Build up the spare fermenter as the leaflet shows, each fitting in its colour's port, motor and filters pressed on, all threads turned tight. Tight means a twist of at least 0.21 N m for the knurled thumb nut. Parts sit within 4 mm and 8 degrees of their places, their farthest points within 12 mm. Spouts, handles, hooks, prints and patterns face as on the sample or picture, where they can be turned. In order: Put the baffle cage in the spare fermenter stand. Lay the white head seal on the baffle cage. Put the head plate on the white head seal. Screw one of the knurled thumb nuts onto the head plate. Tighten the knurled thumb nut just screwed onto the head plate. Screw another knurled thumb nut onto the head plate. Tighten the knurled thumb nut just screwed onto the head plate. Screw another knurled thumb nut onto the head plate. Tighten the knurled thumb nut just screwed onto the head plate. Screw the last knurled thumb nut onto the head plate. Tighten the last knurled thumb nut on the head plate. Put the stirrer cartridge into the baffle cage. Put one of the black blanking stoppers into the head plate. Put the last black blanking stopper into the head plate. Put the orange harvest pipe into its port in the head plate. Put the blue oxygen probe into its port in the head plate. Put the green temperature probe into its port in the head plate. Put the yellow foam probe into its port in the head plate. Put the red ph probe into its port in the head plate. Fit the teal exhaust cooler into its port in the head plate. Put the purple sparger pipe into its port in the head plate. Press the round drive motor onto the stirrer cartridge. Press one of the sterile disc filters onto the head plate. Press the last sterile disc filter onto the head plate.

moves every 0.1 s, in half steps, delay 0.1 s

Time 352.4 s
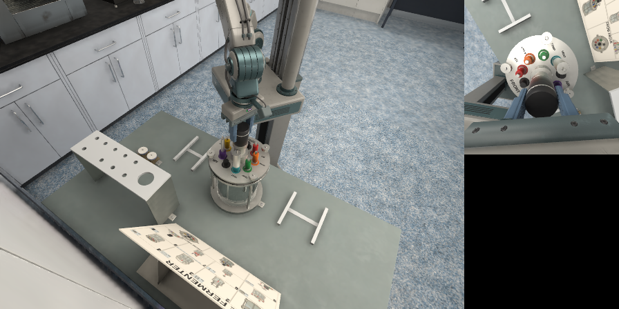C550 R511628380500600502421501438048e490525452

R498514500
R498518500
R498522500
hold
hold
R498498498
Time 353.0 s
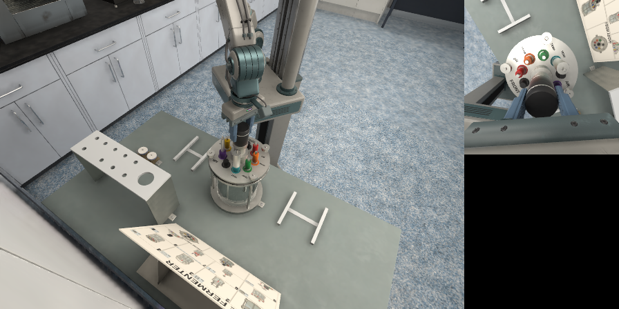C550 R511628380500600501421500438048e490525451

hold
hold
hold
hold
hold
R498506500
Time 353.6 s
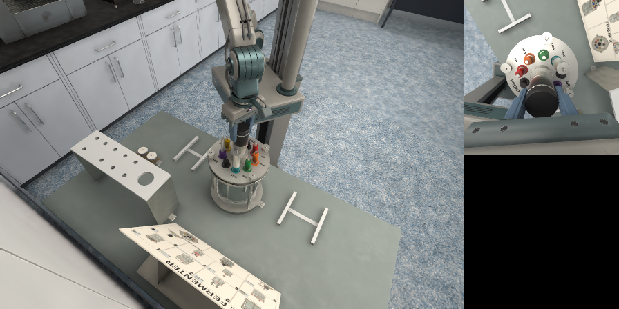C550 R511628380500600502421501438048e490525451

R498514500
R498522500
R498528500
hold
hold
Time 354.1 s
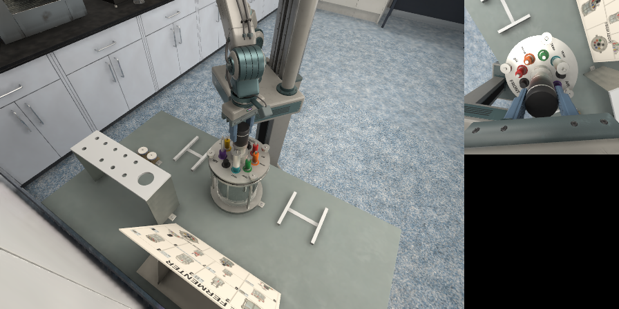C550 R511628380500600501421500438048e490525451

hold
R496514500
R496506500502500500510
R498504500502500500508
R498504500
R500500502500500500500
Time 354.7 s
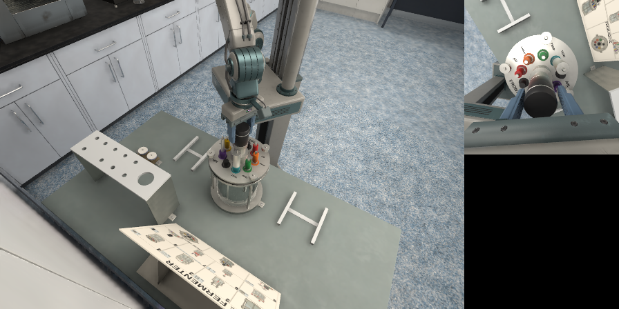C550 R510629379500600501421501439056e490525451

R500494502
R500472500
R500446500
R498418502
R489410505
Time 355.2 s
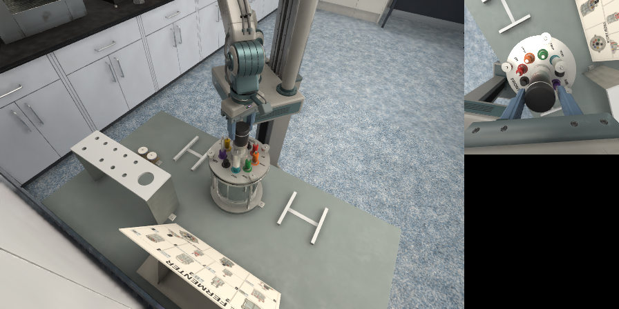C550 R510623379500600501421501439056e492523454

R460450516500496500500
R432504529500492500500
R416546535500492500500
R416562533500492500500
R420568534500490500500
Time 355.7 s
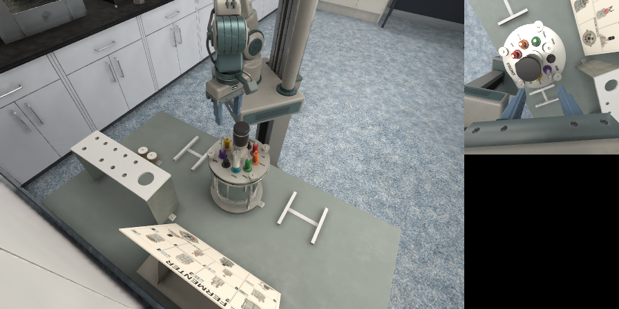C550 R498616384500600501424500435056e492520463

R420568534500490500500
R420568534500492500500
R420568534500492500500
R420568532500492500500
R420568532500492500500
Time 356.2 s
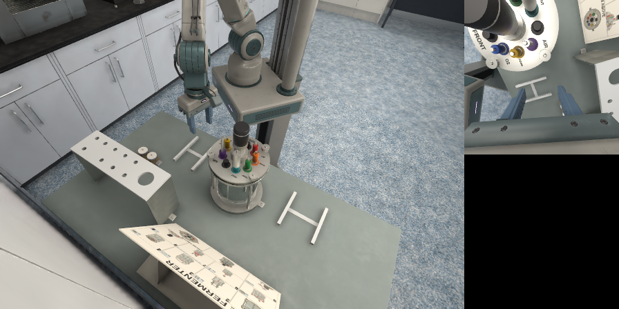C550 R478634393500600501429501429056e481523463

R420568532500492502500
R420568534500492502500
R422568534500492500500e437538503
R422568534500492500500
R420568534500492500500
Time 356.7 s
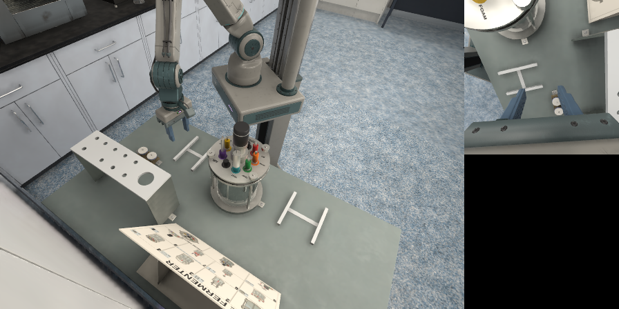C550 R457652402501600501435501424056e466532463

R420568532500492502500
R420568532500492502500
R420568532500492500500
R420568534500492500500
R420568534500490502500
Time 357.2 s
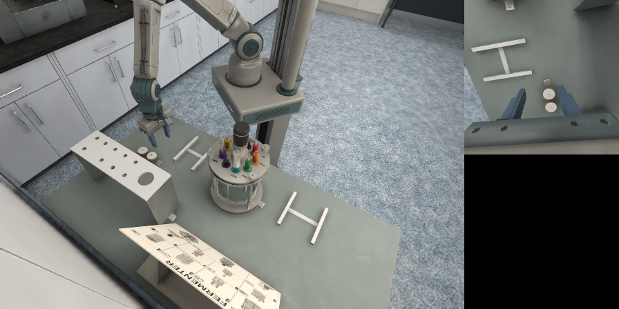C550 R437670410501600502441502420056e451544464

R426570530500492502500
R437570525500494500500
R460564516500496500500
R483552508
R498530500
